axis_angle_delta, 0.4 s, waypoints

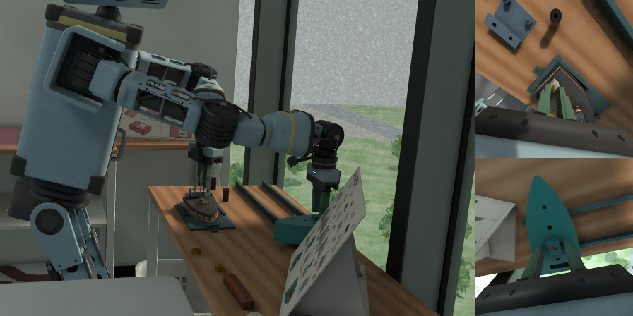R 624 -265 900, 0 0 -100, -15 99 0, 40. L 338 45 885, 0 0 -100, 61 -80 0, 13. Base. Camera 160 -1873 1394, 14 97 -21, 99 -13 6

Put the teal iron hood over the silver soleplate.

right position: 0.0 0.0 -1.0; rotation: -0.42 -0.63 0.66 0.3
left position: 0.0 0.0 0.0; rotation: 0.02 -0.08 -1.00 0.5
base: 0.0 0.0 0.0
